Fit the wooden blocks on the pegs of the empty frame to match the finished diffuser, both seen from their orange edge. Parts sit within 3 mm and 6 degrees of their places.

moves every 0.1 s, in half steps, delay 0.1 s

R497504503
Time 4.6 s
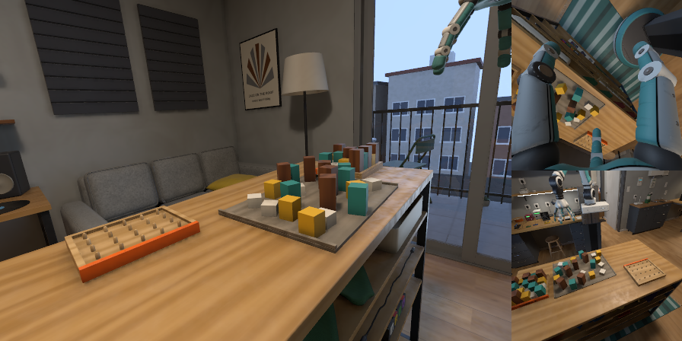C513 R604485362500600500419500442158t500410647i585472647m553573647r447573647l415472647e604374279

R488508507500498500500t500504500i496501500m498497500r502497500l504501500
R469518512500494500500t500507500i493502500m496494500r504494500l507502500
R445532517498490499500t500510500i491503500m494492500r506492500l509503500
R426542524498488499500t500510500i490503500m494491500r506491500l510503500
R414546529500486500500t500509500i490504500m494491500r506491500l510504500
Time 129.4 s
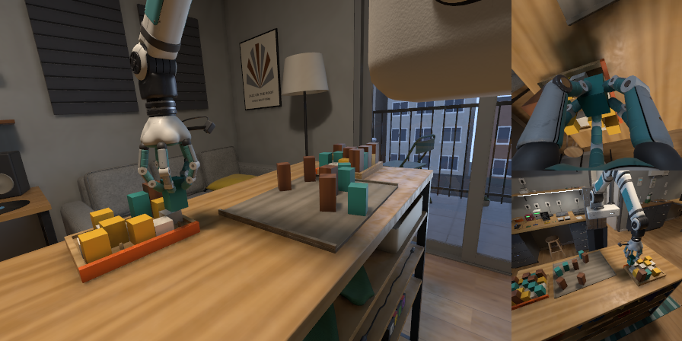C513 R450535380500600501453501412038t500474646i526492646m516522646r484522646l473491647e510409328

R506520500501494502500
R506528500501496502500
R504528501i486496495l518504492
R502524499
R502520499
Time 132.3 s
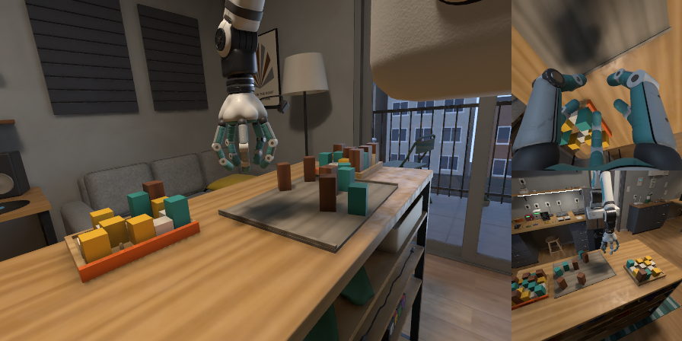C513 R500526385499600501440500420061t500461647i537488646m522531646r477531647l463488646e536389327

R634502511500514500500
R635504509498514499500
R635506509499514498500
R632514511499514498500
R628524510501512498500
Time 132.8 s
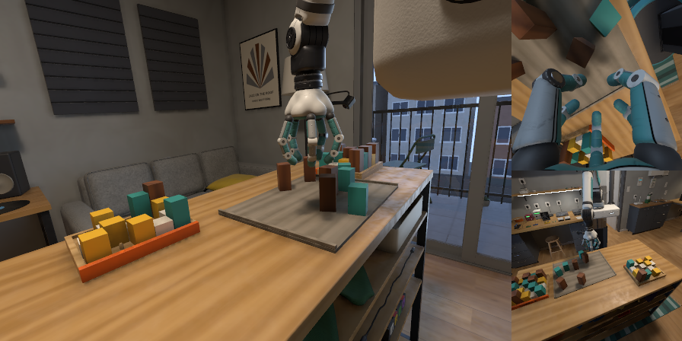C513 R536528388499600500430499429061t500461647i537488646m523531646r477531647l463488646e553385329

R614540508501512498500
R594552506501510498500
R559556506501506498500
R529550502
R509530498
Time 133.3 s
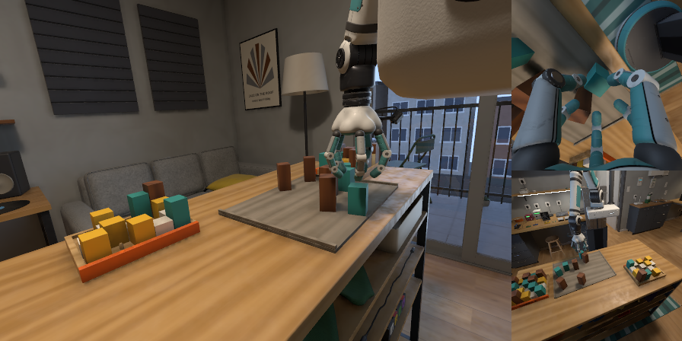C513 R557540389500600500425499434061t500461647i537488646m523531646r477531647l463488646e562391338

R501510498
hold
hold
hold
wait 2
R499502498
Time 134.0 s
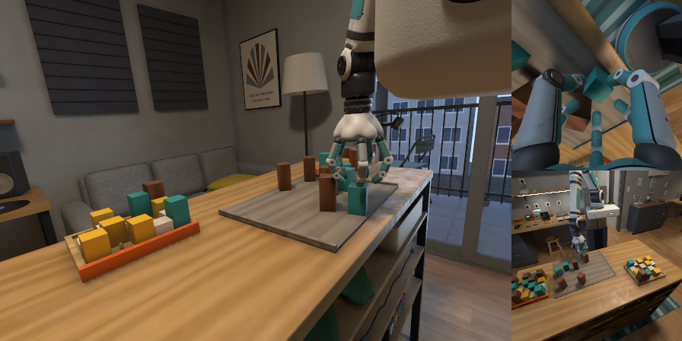C513 R557541389500600500425500434061t500461647i537488646m523531646r477531647l463488646e562392339

hold
hold
hold
R501518498500502500500t500503500i497501500m499498500r502497500l502500500
R501534498t500507500i494502500m497495500r504495500l506501500
R500532500t500510500i491503500m495492500r506492500l509503500
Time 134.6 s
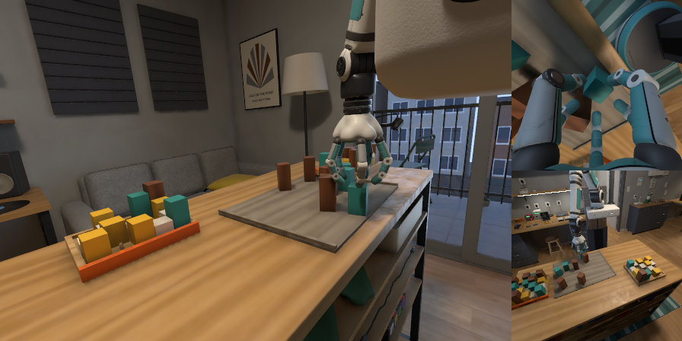C513 R557544389500600500424500435059t500462647i536488646m522530646r478530647l464488646e561394341

R502522501t500511500i489504500m493491500r507491500l510503500
Rt500502499i498501499m499499499r502498499l502501499
R501504496t500505498i492503497m496494498r505493497l507502498
Rt500508496i487504494m493491495r507490494l511504495
Rt500511496i484505493m491488494r509487493l514505494
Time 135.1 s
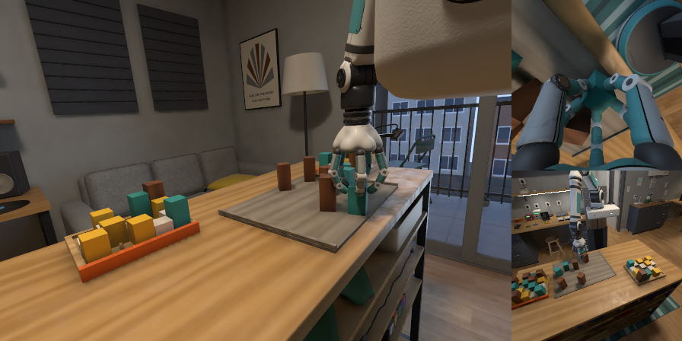C513 R557548389500600500424500435041t500472646i528491646m517523645r483523646l472491645e561396343

R501496498i485505494r509489494l512503495
R501472498r509491495
R501444498l511501496
R500412500r510492495l511500496
R494392498
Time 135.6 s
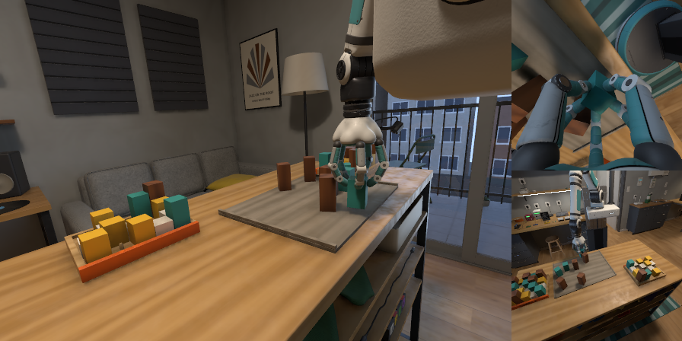C513 R557539389500600500424500435037t500474646i528491646m516522645r483520645l475493645e562389335

R466394496500502500500
R433412495500504500500
R400450492498506499500
R382484491498508501500i485505493m494489495r511493495l511499496
R374500491499508502500
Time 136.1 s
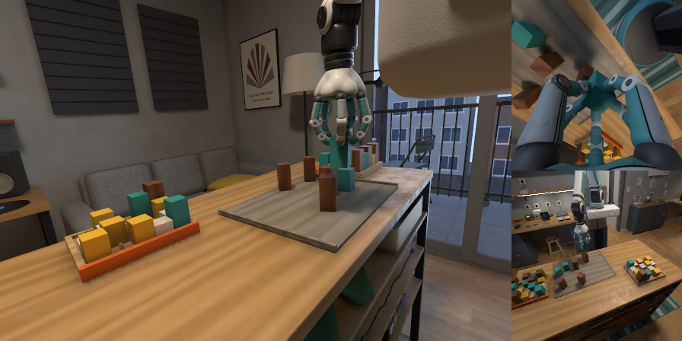C513 R540517388501600500422500437037t500473646i528491646m516522645r484520645l475493645e555381322

R374502491501508502500
R374502491501508502500
R376502491499508502500
R376502491499506502500
R374502491501506502500r511494495l511498496
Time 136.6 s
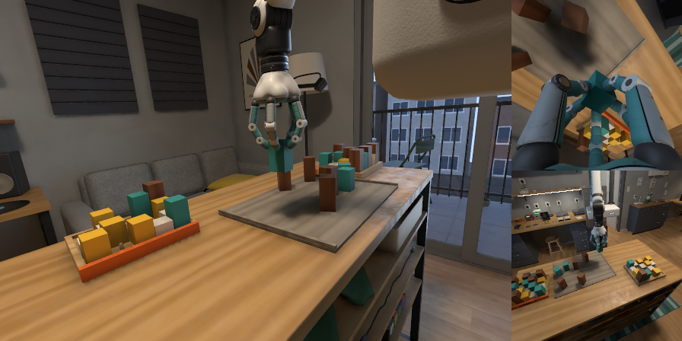C513 R505517386500600500418500443037t500473646i528491646m516522645r484520645l475493645e540385323

R374502491501508502500
R376502491499508502500
R377504492499508502500
R376504491501508502500
R376506491501508502500
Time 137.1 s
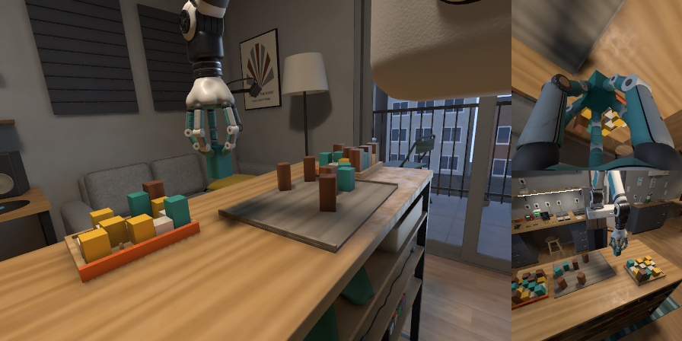C513 R469518384500600501414500450037t500473646i528491646m516522645r484521645l475493645e523395324

R380508491499506502500r511495496l511497496
R390512491500506500500
R406516494502506501500
R430520497501504502500
R457522498
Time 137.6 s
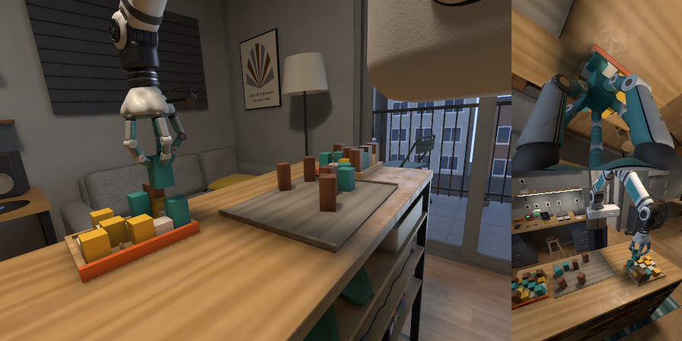C513 R439521382501600501411501455037t500473646i528491646m516522645r484521645l475493645e508410325

R482514499
Rm492489494l511496496
hold
R502500499
R502502501
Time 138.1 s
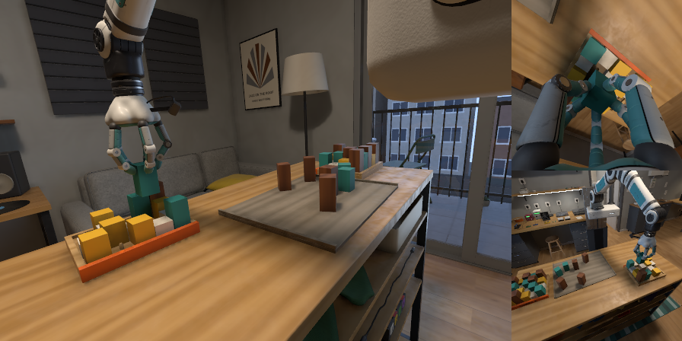C513 R435523381500600501411500455037t500473646i528491646m516522645r484521645l475492645e506413325

R502510501498502499500
R503520503496500499500
R503528503496500499500r512496496l510495497
R504530501
R502538499
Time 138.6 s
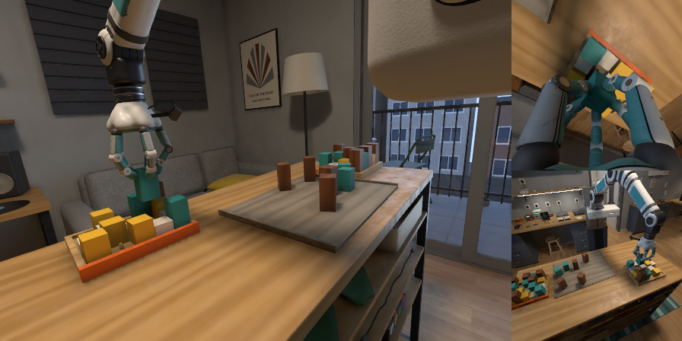C513 R434528382501600499410500456037t500473646i528491646m516522645r484521646l475492645e504417327

R503550497
R502556499
R502552499
R504538499
R504524499
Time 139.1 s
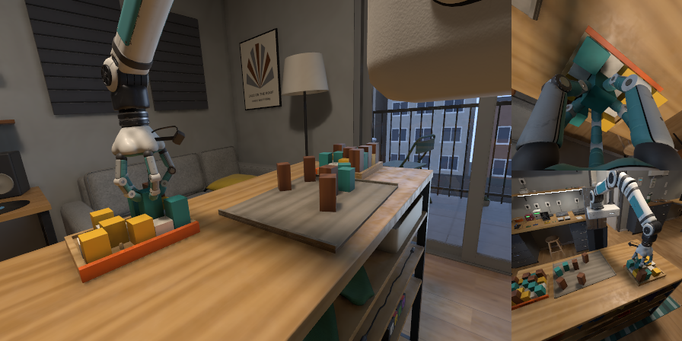C513 R434541382501600499410500456037t500473646i528491646m516522645r484521646l475492645e502425329

R504518499
R502516499
R502510499
R502504499
hold
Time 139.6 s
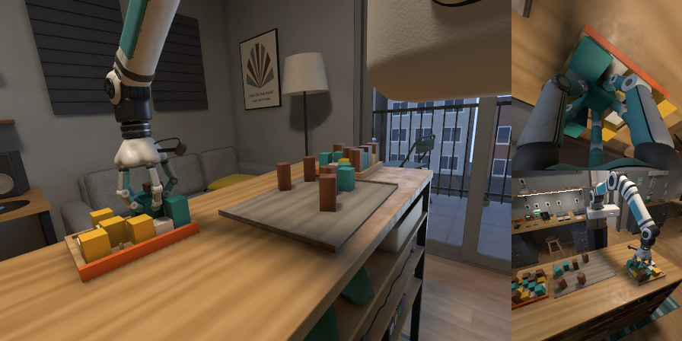C513 R434545382500600499410500456037t500473646i528491646m516522645r484521646l475492645e501427330

hold
Rt500505498i492503497m496494497r505498498l505498498
Rt500500501i499500500m500499500r500499500l501500500
R504498499t500499500i501500500m500501500r500501500l499500500
Rm500501500r500501500l499499500
R502498501t500499499m500501500r500502500l499499500
R502492501i501500500m501501500l499499500
R502470499t500495500i504498500m503504500r497505500l495497500
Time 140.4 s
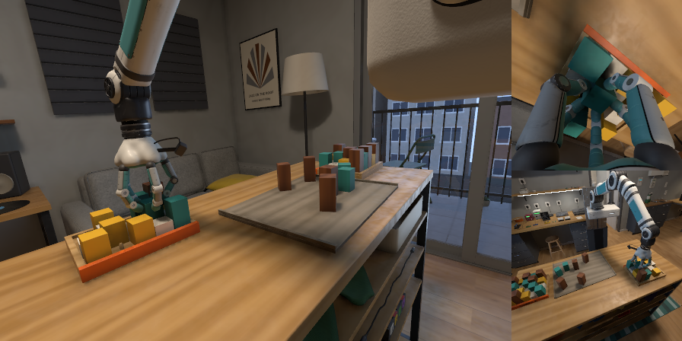C513 R434545382501600499410500456041t500471646i530490647m517524646r483522646l473492646e501426330

R510448503t500491500i509497499m506507500r494509500l491496500
R546446521500504500500t500491501i507497500l492497501
R586460541501508498500i504499500m503505501l494498501
R608476552500510500500
R613490555500510500500
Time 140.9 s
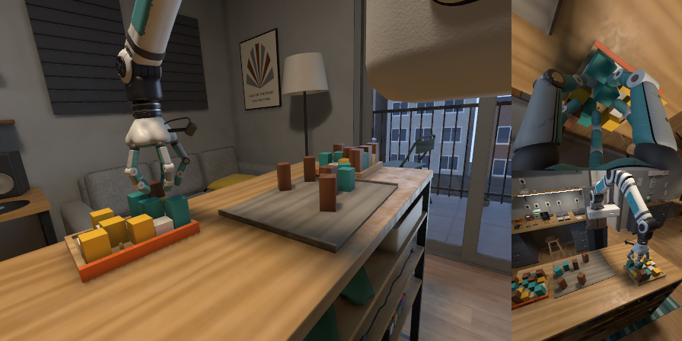C513 R447533388501600500409501459060t500462647i537488646m522531646r477531646l464488646e511414332

R615498556500510500500
R615500556500510500500l499500500
R617500556500510500500
R617502556500510500500
R617502556501512498500
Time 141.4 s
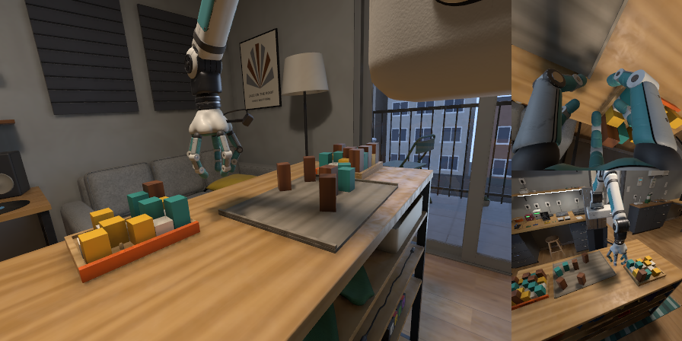C513 R478532403500600499405500468061t500462647i537488646m522532647r477531646l463488647e526407339

R615500556501512498500
R616502554500510500500
R615502556502510501500
R615502556502510499500
R615502556501510498500
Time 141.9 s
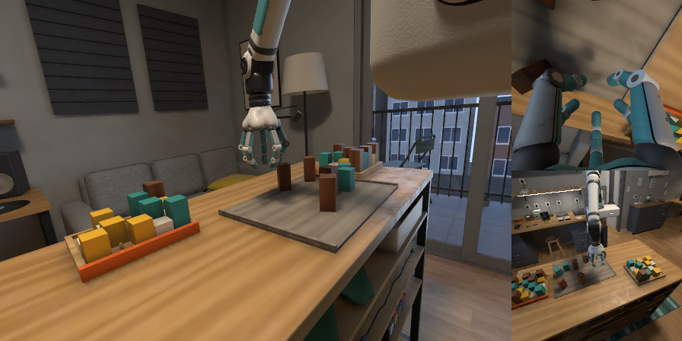C513 R509533419500600500402500478062t500462647i537488646m522532647r477531646l463488647e541407347

R615504556500512500500
R615504556500512500500
R613506555500510500500
R613508555502510499500
R614510553502510499500
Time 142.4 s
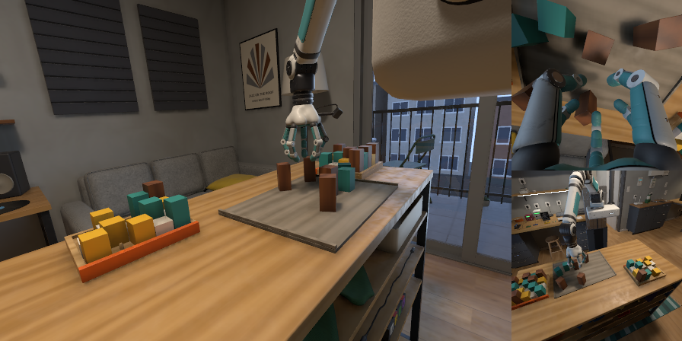C513 R541534435499600499401499488062t500462647i537488646m522532647r477531646l463488647e556413355

R612514553500510500500
R601520548500510500500
R586524541502508499500
R563526528502506499500
R539528517
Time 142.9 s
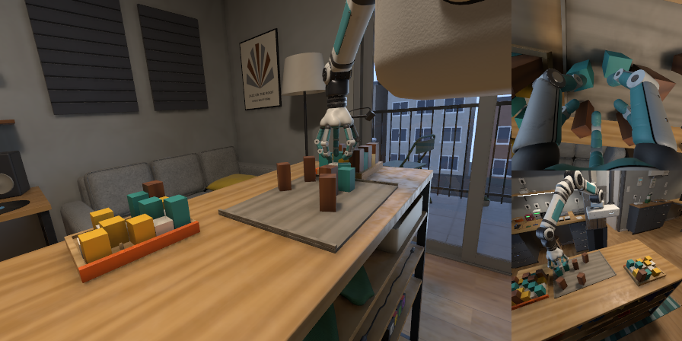C513 R568539448499600500400499497062t500462647i537488646m522532647r477531646l463488647e568426361

R517518507
hold
hold
hold
hold
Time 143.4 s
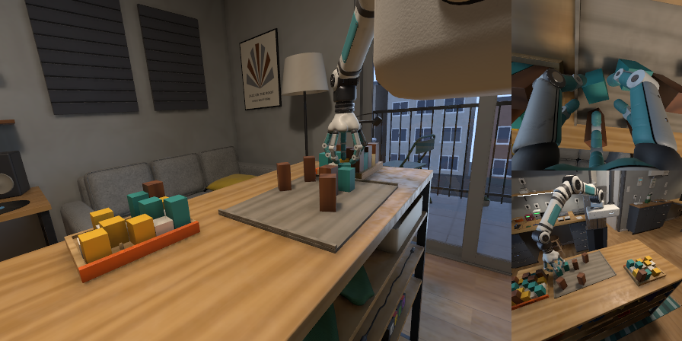C513 R571542450500600500400500498062t500462647i537488646m522532647r477531646l463488647e569428362

hold
hold
R499500496
hold
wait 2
R499518498t500504500i497501500m498497500r502498500l503501500
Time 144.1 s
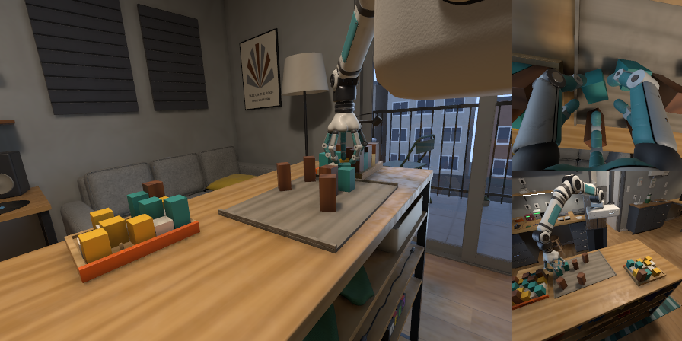C513 R571542450500600500400500498062t500462647i537488646m522532647r477531646l463488647e569428362

R499532498500502500500t500507500i494502500m496494500r504495500l507502500
R499532498t500510500i491503500m494491500r506493500l510503500
R501520498t500510500i489503500m494491500r507491500l511503500
R501510498t500505500i496501500m497495500r504495500l505502500
Ri495501500r503496500
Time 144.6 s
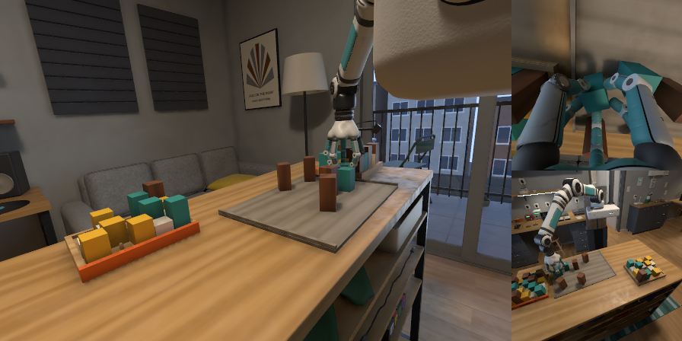C513 R571548450500600500400500498041t500472647i528491647m517523647r483523647l472491647e569432363

Rt500502499i497501499m497497498r501499499l504501498
Rt500507497i491503497m493492496r505494497l510503496
R501496496t500511495i486504494m490488493r508489494l516504493
R501472496t500512495i484504493m489486492r509488493l517505492
R501438498i486503493l517505492
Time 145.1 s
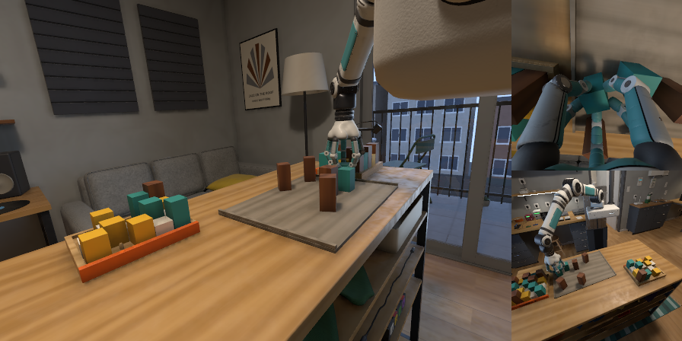C513 R571546450500600500400500499038t500474646i526493646m516521646r484522646l472491647e569430363

R498404499m490489493
R499382498i487502494r508488494
R497370497i487501494m489490494
R486378490
R444420471498504499500
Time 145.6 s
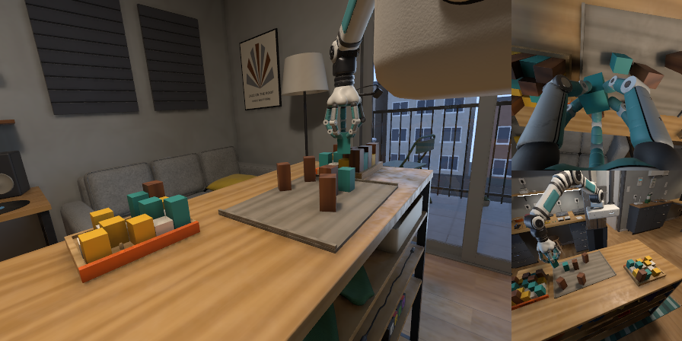C513 R570515449500600501400500499037t500474646i525493646m516520646r484522646l472491647e568413355

R401468453498510499500
R381494445500512500500i487500495m489491494
R379498442500512500500
R380500441500510500500
R382500441499510502500
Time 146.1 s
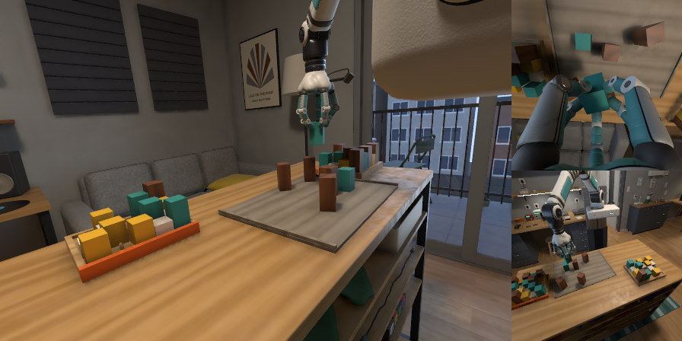C513 R539510436500600500400500509037t500474646i525493646m516520646r484522646l472491647e555401346

R381500443499512502500i486499494m488492494l517504492
R381500443499512502500
R381502443500510500500
R381502443500510500500
R381500443499512502500
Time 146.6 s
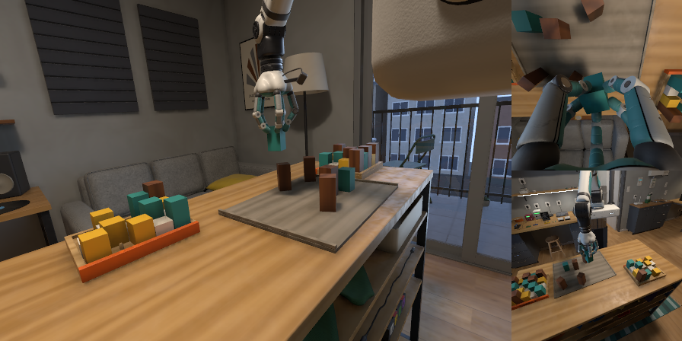C513 R506511420501600501402500519037t500474646i525493646m516520646r484522646l472491647e541398339

R383498444499512502500
R383500444498512501500
R382502445499510502500i486498494m488493494
R382502445499510502500
R383500444499512502500
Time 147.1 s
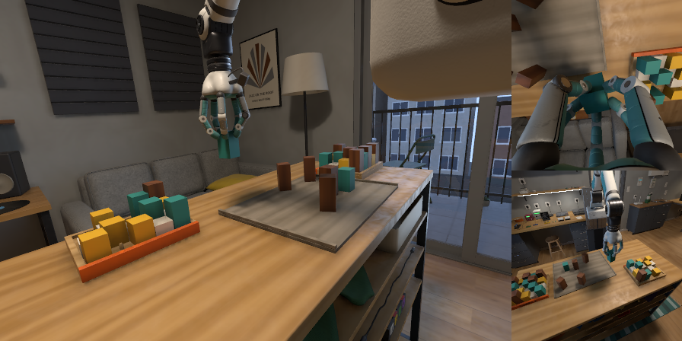C513 R473510405500600500405500530037t500474646i525493646m516521646r484522646l472491647e526400333

R383500444499512502500
R383500444499510502500
R383500444500510500500
R384500446500512500500t500511495i487497495m488494495r508488493
R384500446499512502500
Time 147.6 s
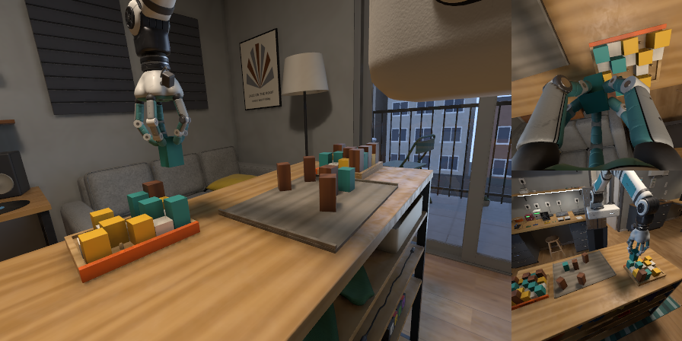C513 R440510390501600500408501540037t500474646i525493646m516521646r484522646l472491647e511409328

R388504447499510502500
R414526459499508502500
R447550474501506502500
R478558490
R497550497
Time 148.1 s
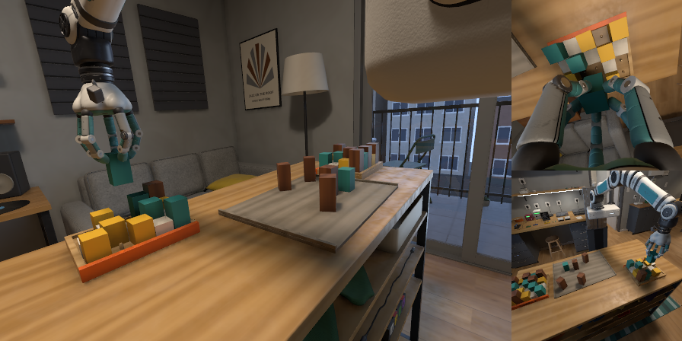C513 R419519380500600500411500546037t500474646i525493646m516521646r484522646l472491647e499424325

R504530499i487496495m488495496l518505492
hold
hold
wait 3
R504500499
R506500502
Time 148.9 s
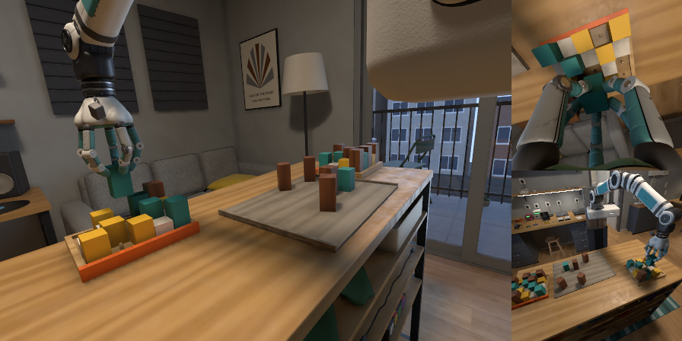C513 R419523380500600500411499546037t500474646i525492646m516521647r484522646l472491647e499426326

R506500502
hold
hold
R503514497500498500500
R503528497502496499500
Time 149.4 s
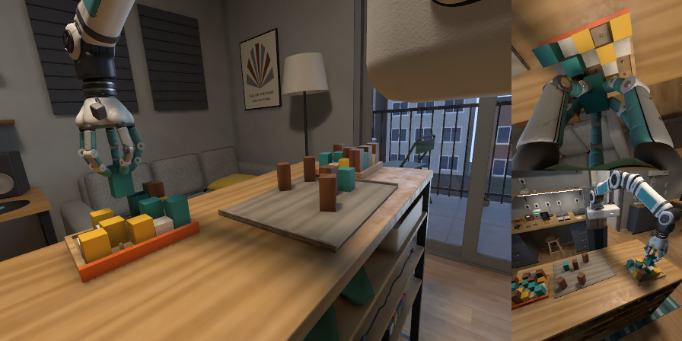C513 R420524380500600500411499546037t500474646i525492646m516521647r484522646l472491647e499426326

R502530499
R502528499
R504536499
R504548499
R504554499
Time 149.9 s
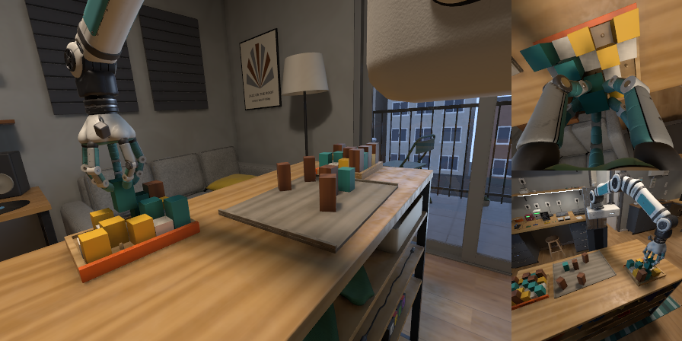C513 R420534380500600501411500545037t500474646i525492646m516521647r484522646l472491647e497432326

R504552501
R502538499
R503526497
R502518499
R504516499
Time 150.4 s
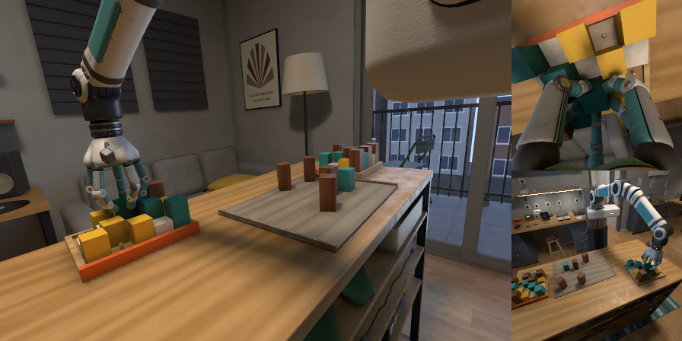C513 R420544380500600501411500545037t500474646i525492646m516521647r484522646l472491647e495438327

R504510499i488496495m488496495r509488493
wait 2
R502502499t500506497i494499498m494498498r505494497l509503496
Rt500499500i500500501m500500501r500499500l501500500
R502500499i501500500r499500500l499500500
Rt500499500m500501500r499500500
R504498499i501499500r500501500l499500500
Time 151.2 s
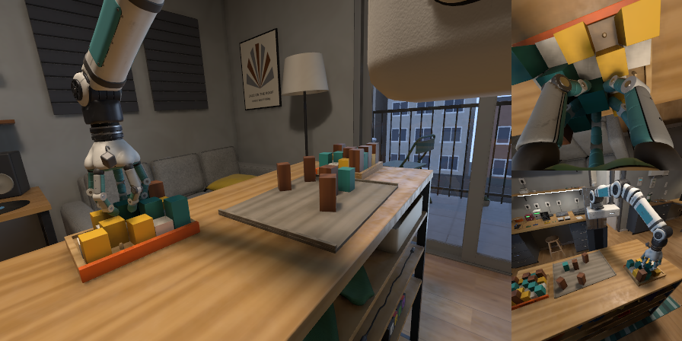C513 R420545380500600501411500545040t500472647i527493646m517522647r482523646l470490647e495438327

R504492499t500499500i501499500m500502500r500501500
R506468500t500495500i505497500m503505500r498504500l496498500
R513442504t500491500i508496500m506509499r495507500l492497499
R548430516500502500500t500491500i509496500m506509499r494508500l492497499
R585434529500504500500m504506500r496506500l495499500
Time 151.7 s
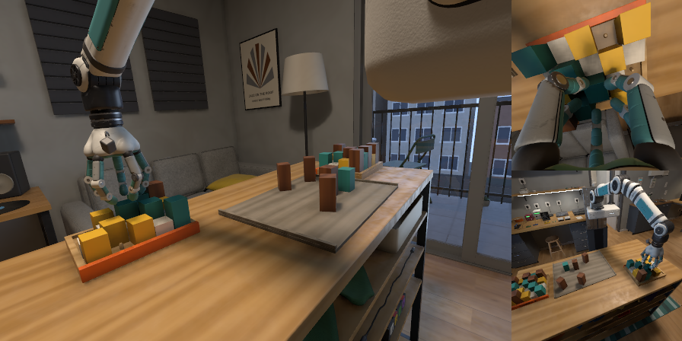C513 R424534382500600502411500545056t500464647i533489646m521529646r479529646l464488646e499428327

R611452540500506500500t500497500r498502500
R623472544498508499500
R627488545498508499500l501500500
R629494545500508500500
R629498545501508498500
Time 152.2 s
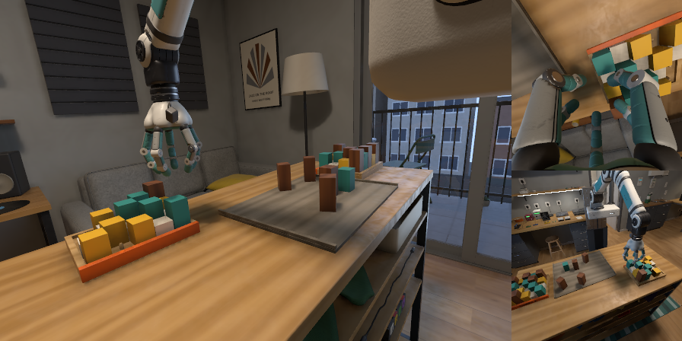C513 R456527394499600501414499551062t500461647i537488646m523532647r477531646l463488647e516408332

R629500545499508498500
R629502545498506499500
R628500547500506500500
R626500547501508498500
R627502545501508498500
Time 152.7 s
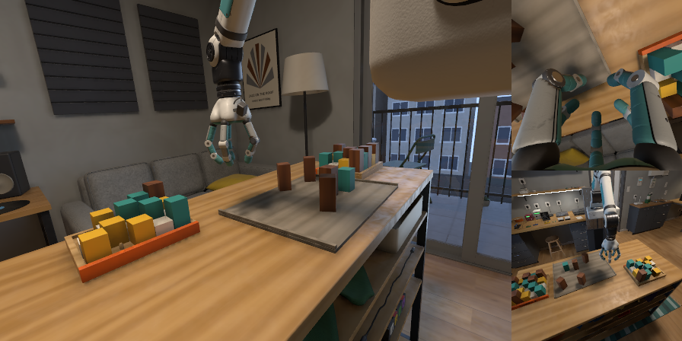C513 R491526406500600500418500557062t500461647i537488646m523532647r477531646l463488647e532401338

R627502545500508500500
R629500545500508500500
R629500545500508500500
R627502545500508500500
R627504545501508498500
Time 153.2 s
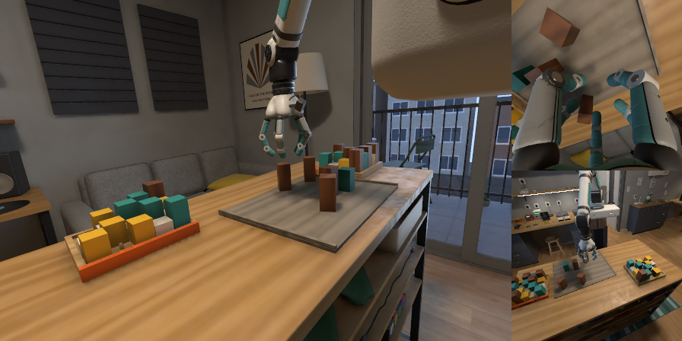C513 R526526419499600500422499563062t500461647i537488646m523532647r477531646l463488647e548400344

R627506545501506498500
R625514544500506500500
R621524543500508500500
R605540539501508498500
R587550531
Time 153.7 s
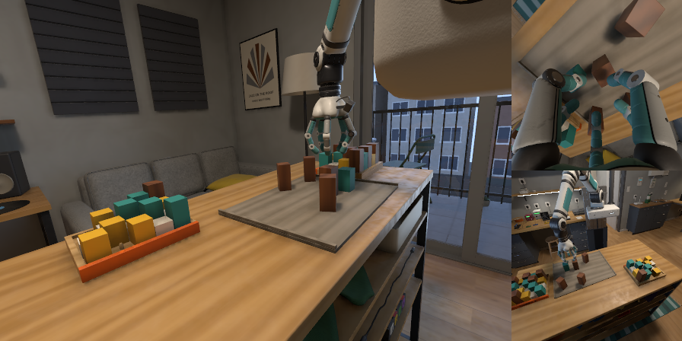C513 R559532431499600500427500568062t500461647i537488646m523532647r477531646l463488647e563407352

R555554518501502498500
R527550506
R506530500
R501508498
hold
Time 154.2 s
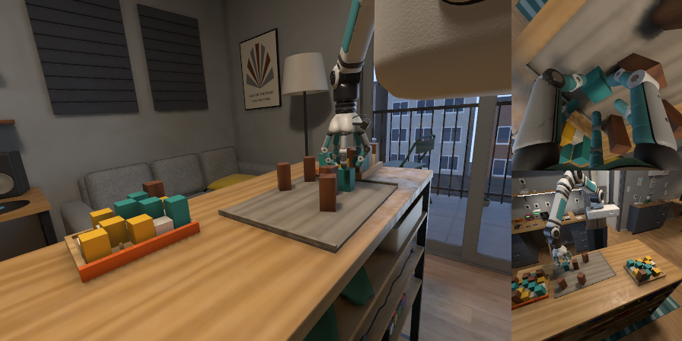C513 R567542434500600500427500569062t500461647i537488646m523532647r477531646l463488647e567415356

hold
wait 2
R497502497
hold
hold
R499500498
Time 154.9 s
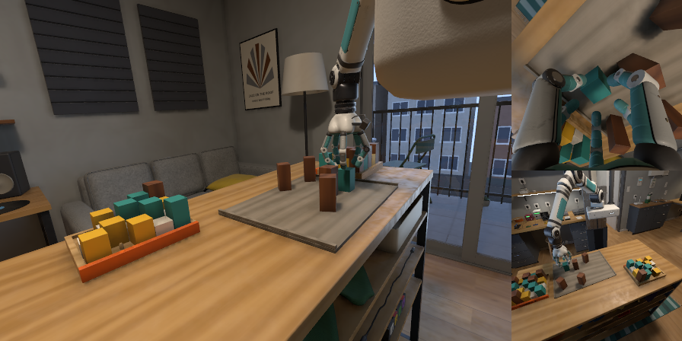C513 R566542434500600500427500569062t500461647i537488646m523532647r477531646l463488647e567415356

hold
hold
R501518498t500503500i497501500m498497500r502498500l503501500
R501532498t500507500i494502500m496494500r504495500l507502500
R501532498t500510500i491503500m494492500r506493500l510503500
R501520498t500511500i489503500m493491500r507491500l511504500
